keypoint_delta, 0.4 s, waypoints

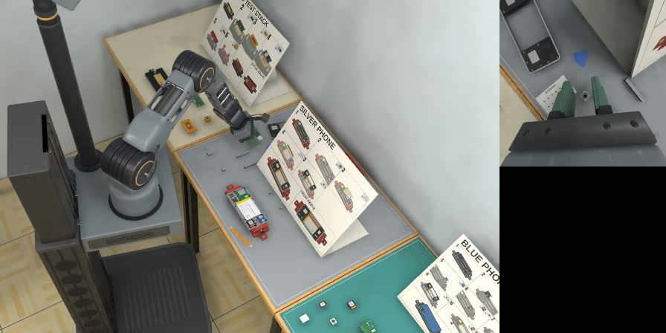R 104 1514 1277, 57 82 0, 0 -1 -100, 30. Base. Camera 1560, 5 80 60, 100 -6 0

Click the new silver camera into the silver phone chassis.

R505497527509501439468501447
